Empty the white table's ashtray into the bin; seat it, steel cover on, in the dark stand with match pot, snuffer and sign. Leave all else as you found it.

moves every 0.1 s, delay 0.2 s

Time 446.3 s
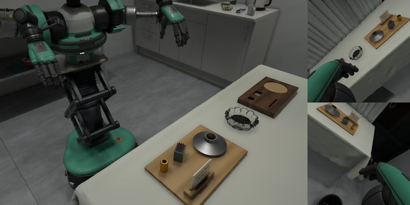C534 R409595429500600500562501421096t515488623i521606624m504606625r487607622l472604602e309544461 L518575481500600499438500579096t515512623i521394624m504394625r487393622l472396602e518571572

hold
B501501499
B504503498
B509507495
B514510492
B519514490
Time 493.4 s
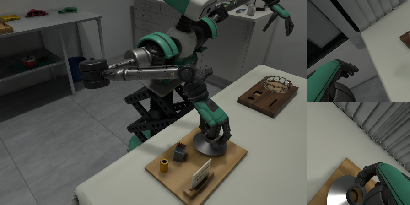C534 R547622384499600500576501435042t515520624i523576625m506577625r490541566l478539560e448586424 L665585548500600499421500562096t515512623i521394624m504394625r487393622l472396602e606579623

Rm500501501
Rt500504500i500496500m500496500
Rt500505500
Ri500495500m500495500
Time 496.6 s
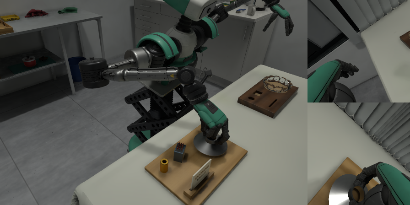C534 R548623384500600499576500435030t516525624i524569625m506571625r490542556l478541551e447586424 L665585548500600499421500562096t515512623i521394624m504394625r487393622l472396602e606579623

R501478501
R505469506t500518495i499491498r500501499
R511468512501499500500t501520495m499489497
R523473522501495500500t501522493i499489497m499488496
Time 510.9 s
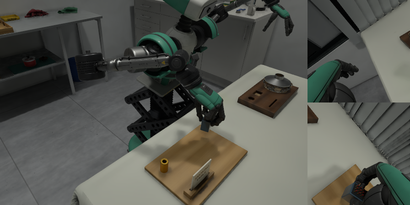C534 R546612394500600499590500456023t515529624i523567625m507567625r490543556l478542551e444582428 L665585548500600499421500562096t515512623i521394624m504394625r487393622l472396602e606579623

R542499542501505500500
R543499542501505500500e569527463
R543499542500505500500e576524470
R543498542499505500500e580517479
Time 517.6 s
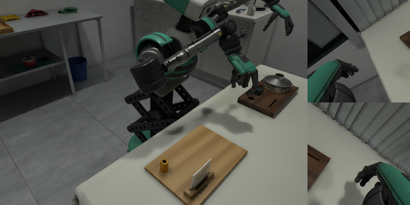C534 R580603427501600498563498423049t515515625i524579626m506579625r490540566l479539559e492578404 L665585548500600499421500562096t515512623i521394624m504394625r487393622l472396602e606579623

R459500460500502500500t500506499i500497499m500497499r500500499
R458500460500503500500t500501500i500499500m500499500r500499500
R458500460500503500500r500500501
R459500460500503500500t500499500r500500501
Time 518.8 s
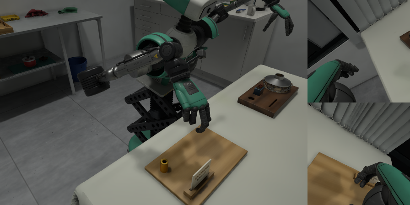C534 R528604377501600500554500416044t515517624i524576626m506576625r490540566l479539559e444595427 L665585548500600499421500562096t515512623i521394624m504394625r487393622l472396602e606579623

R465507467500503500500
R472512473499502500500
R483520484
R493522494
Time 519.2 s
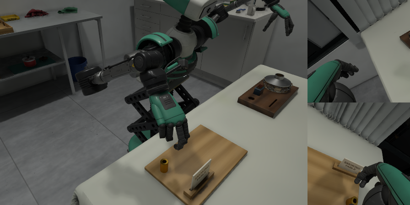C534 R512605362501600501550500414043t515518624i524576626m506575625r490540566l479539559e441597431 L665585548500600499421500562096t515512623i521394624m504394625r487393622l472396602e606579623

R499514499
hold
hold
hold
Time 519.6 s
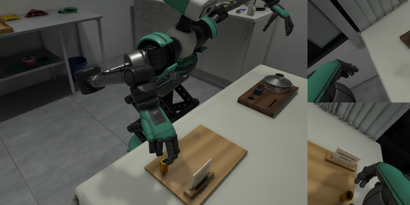C534 R507613358500600500550500413042t515518624i524576626m506575625r490540566l479539559e439598434 L665585548500600499421500562096t515512623i521394624m504394625r487393622l472396602e606579623

hold
R501508500
R502516499t500504500i500497500m500497500r500500499
R501519499t500501500
R500518499t500504500i500495500m500495500
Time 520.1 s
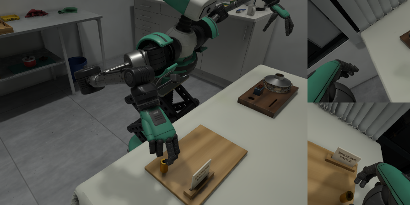C534 R508614358500600500550500413042t515518624i524576626m506575625r490540566l479539559e439598434 L665585548500600499421500562096t515512623i521394624m504394625r487393622l472396602e606579623

R500516500t500501500i500499500m500499500
R500512500t500508499i500496499m500497499r500500499l500500499
R500506500t499501500i500499500m500499500r500500501l500500501
Rt500503500i500497500m500498500r500500501l500500501
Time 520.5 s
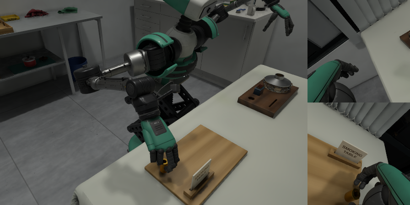C534 R508622358500600500550500413035t516521624i524571626m506571625r490540566l479539559e438598436 L665585548500600499421500562096t515512623i521394624m504394625r487393622l472396602e606579623

Rt500508498i499495499m500494498r500501498l500500499
Rt500501500i500499500m500499500r500500499l500499500
Rt500507499i500497499m500497499r500500499l500500499
R500500500t500500501i501498500m500498501r500500502l500500501
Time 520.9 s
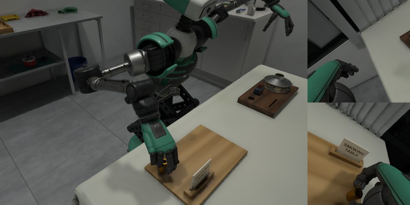C534 R508623358500600500550500413027t515526624i523568625m506568625r490540566l479539559e437598436 L665585548500600499421500562096t515512623i521394624m504394625r487393622l472396602e606579623

Rt500501501i500497501m500497501r500500501
Rt500496501i500498501m500497501
Ri500496500m500496500
Rt500497500i500494500m500495500
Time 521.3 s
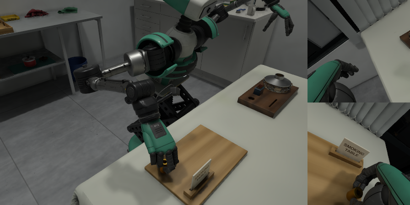C534 R508623358500600500550500413021t515529624i524565625m506565625r490540566l478539559e437598436 L665585548500600499421500562096t515512623i521394624m504394625r487393622l472396602e606579623

Rm500495500
Ri500495500m500495500
Ri500494500m500494500
Rt500502500i500497500m500499500
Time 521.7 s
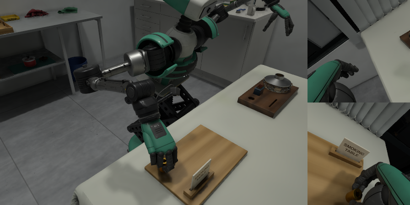C534 R508623358500600500550500413020t515525624i524560626m506560626r490540566l478539560e437598436 L665585548500600499421500562096t515512623i521394624m504394625r487393622l472396602e606579623

Rt501511498i499497498m500497498r500500499l501500499
Rt502520495i498494497m499494496r500500497l501500497
Rt502524493i498491496m499491495
Ri498490496r500500497l501500497
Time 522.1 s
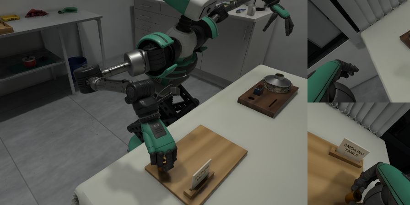C534 R508623358500600500550500413018t515524625i524557626m506558626r490540566l478539559e437598436 L665585548500600499421500562096t515512623i521394624m504394625r487393622l472396602e606579623

Ri498488496m500489496r500500497l501500498
Rl501500498
Rm500489495r500500497l500500498
hold
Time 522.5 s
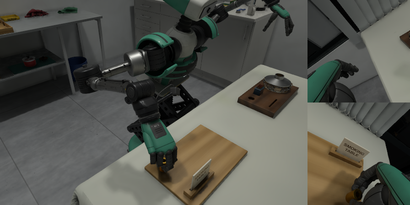C534 R508623358500600500550500413015t515527624i524557625m506558625r490540562l479539556e437598436 L665585548500600499421500562096t515512623i521394624m504394625r487393622l472396602e606579623

Rt502522493r500501497l500500498
hold
R500500500
Ri497490496r499501498l500501499
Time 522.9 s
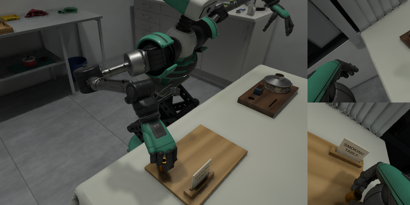C534 R508623358500600500550500413015t515527624i524556626m507557625r490540558l479539553e437598436 L665585548500600499421500562096t515512623i521394624m504394625r487393622l472396602e606579623

hold
hold
R500490500r500502499l500501499e503502496
R501479502e505501493
R509474509e505499493
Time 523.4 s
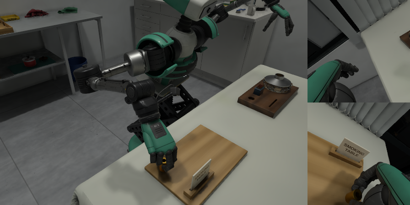C534 R508623358500600500550500413015t515527624i524557626m507557626r490541557l478540552e437598436 L665585548500600499421500562096t515512623i521394624m504394625r487393622l472396602e606579623

R519475517e506496491
R529482527500497501500e506497491
R536488534500495500500e507496491
R540496538500495500500e508495490
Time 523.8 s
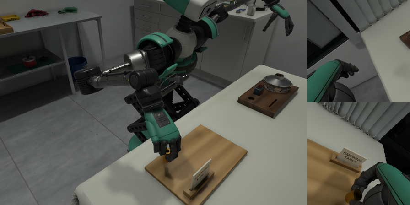C534 R512615361500600500550500413015t515527624i524557626m507557626r490543556l478541551e439598434 L665585548500600499421500562096t515512623i521394624m504394625r487393622l472396602e606580623

R541498538500496500500e510496487
R541498538500496500500
R540498539501496500500
R540499539501496500500
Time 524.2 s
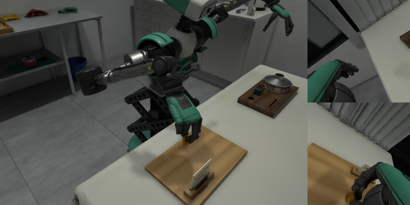C534 R528612376500600499555499417015t515527624i524557626m507557626r490543556l478541551e442597429 L665584548500600499421500562096t515512623i521394624m504394625r487393622l472396602e606579623

R541498538500496500500
R541498538500495500500
R541498539501495500500
R540499539501496500500
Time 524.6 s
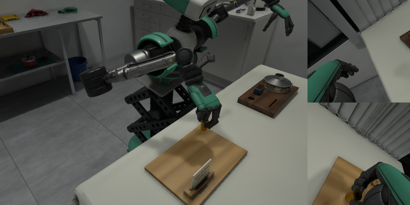C534 R544612391500600499560500420015t515527624i524557626m507557626r490543556l478541551e449593421 L665585548500600499421500562096t515512623i521394624m504394625r487393622l472396602e606579623

R540499538500496500500
R540499538500496500500
R541498539500496499500e548484481
R541498539500496499500e550482485
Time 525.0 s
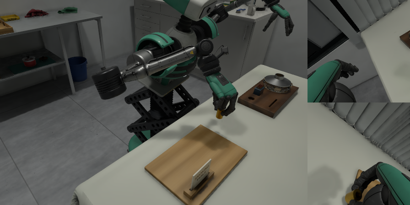C534 R561611407499600499565500424015t515527624i524557626m507557626r490543556l478541551e464588411 L665585548500600499421500562096t515512623i521394624m504394625r487393622l472396602e606579623

R540498539500496500500e554483489
R540499539500496500500e556486493
R541498538500495500500e556486498
R540498538500495499500e555488503
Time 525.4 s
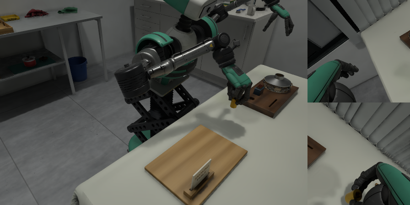C534 R580611425499600499569500428015t515527624i524557626m507557626r490543556l478541551e491580403 L665585548500600500421500562096t515512623i521394624m504394625r487393622l472396602e606579623

R538500537500496499500e552488507
R535501534500496499500
R531502530500496500500
R525507525500497500500
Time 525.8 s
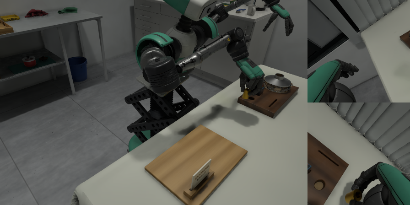C534 R595611439500600499573499432015t515527624i524557626m507557626r490543556l478541551e509576404 L665585548500600499421500562096t515512623i521394624m504394625r487393622l472396602e606579623

R519511519
R510514510
R503515503
R499510500
